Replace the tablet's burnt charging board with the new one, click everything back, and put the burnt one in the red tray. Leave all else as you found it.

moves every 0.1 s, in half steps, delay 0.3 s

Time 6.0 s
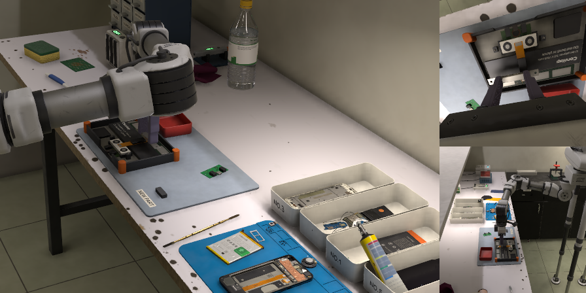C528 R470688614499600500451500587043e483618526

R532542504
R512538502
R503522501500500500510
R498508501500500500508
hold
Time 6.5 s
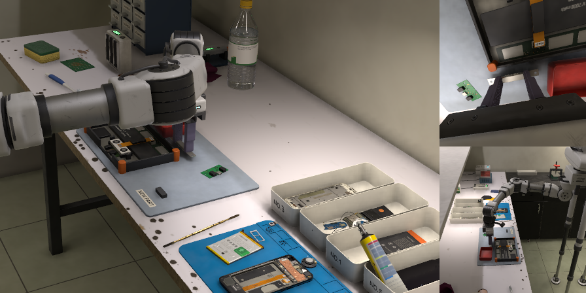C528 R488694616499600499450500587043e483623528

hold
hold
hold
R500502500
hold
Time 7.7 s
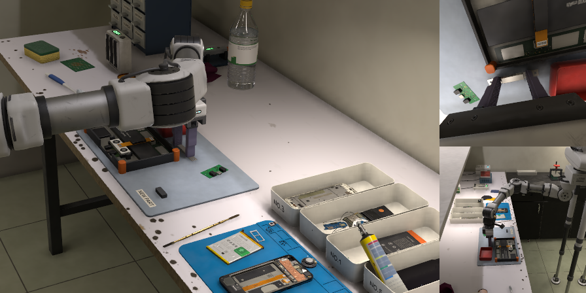C528 R488696616499600500450500587051e483624528

R435464506
R419478509502500499500
R417490510
R427498507503502501500
R451506503
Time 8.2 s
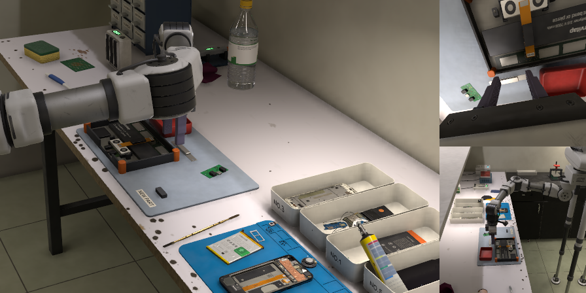C528 R480688617499600500450500587051e483620528

R474512500500500500500
R489512500
hold
hold
hold
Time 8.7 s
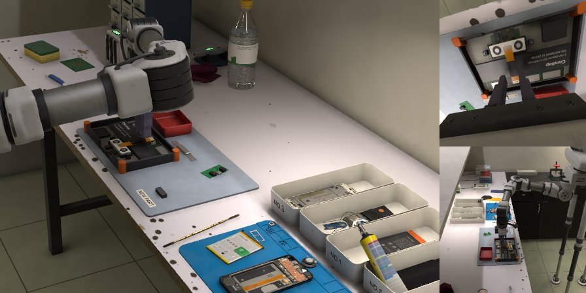C528 R464688618500600501451499587025e482618530

R503512501
R503524501
R501522502
R500512500
hold
hold
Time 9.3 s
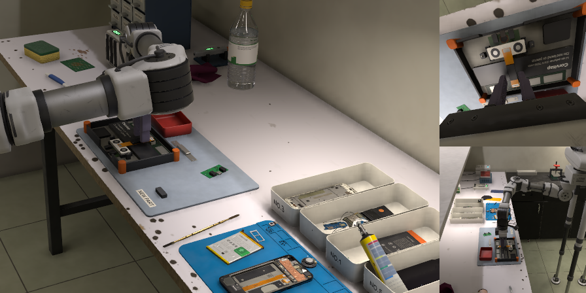C528 R464691618500600501451499587025e482620531

R500500500500500500475
hold
hold
hold
hold
hold
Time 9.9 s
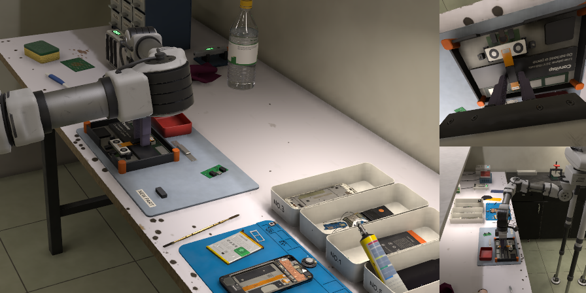C528 R464692618500600501451499587025e482621531

hold
R500494500
R500486500
R500480500
R500482500
R500488500
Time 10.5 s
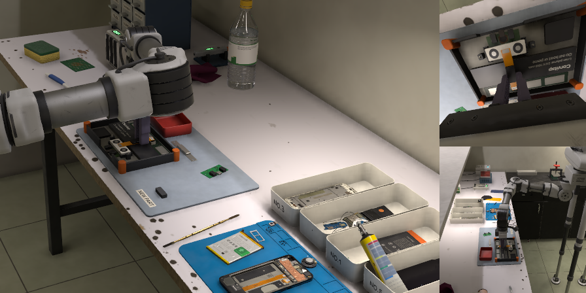C528 R464692618500600501451499587015e482621531

hold
hold
hold
R507498491502504499500
R517494478502510499500
R533494455501530497500
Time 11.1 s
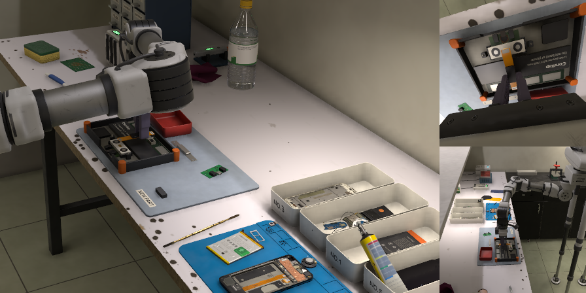C528 R464689618500600501451499587015e482619531

R544498435500550496500
R555500420499568494500
R561500413499574494500
R562504410499572494500
R557514415498564494500
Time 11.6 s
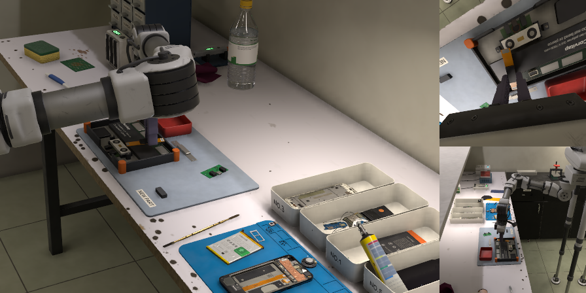C528 R471688608502600502475499597015e484617522

R542528436498540496500
R525540463
R511534484
R503520497500500500510
R500508500500500500508
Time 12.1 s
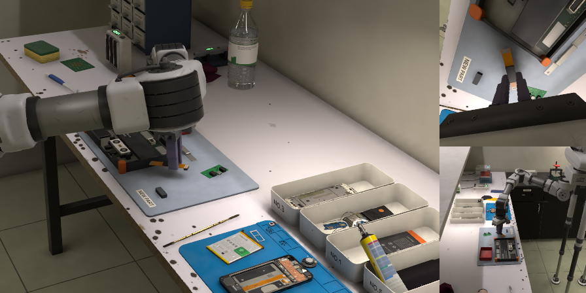C528 R485692588507600499526500597015e486613503

hold
hold
hold
hold
hold
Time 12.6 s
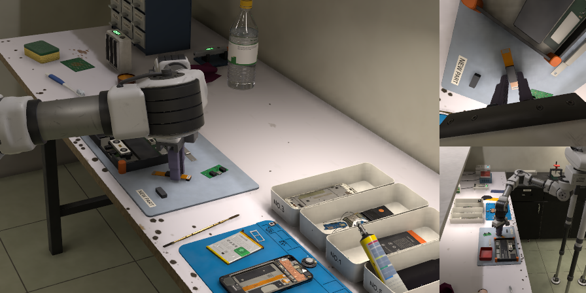C528 R485696587506600499526500597023e487616501

hold
R498488501
R495474504
R477462518500506500500
R454460535500516500507
R431470552502540504500
R419484561502560506500
R415494567504572505500
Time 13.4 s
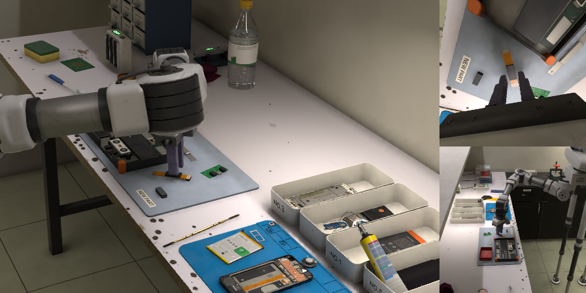C528 R484691588506600498527500596023e486613502

R415500567506574504500
R422500562506568504500
R431502553506554504500e483492557
R450508537503534503500e487494540
R472514521e493504525
